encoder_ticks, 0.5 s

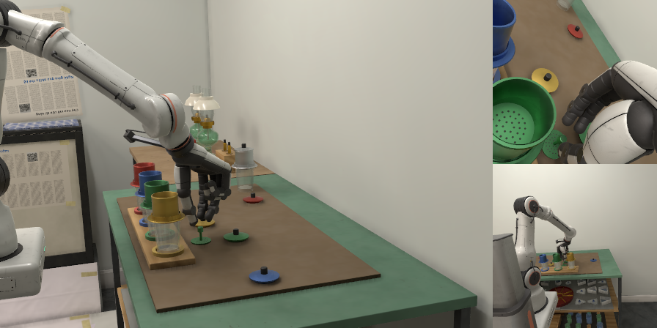R joints 25 8 117 32 56 -110, 565 -88 858, 0 0 -100, 76 65 0, 24, tips 21 44 177, 34 89 178, 9 89 178, -14 57 94, -30 55 85. Torso joints 379. Base. Camera 307 -1441 1270, 26 94 -21, 96 -28 -3
2331,2136,3376,2412,2689,791,24,21,44,177,34,89,178,9,89,178,-14,57,94,-30,55,85,379,0,0,2048

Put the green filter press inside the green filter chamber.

2331,2156,3390,2445,2659,770,7,21,53,177,34,78,179,9,80,178,-14,57,93,-30,56,84,379,0,0,2048
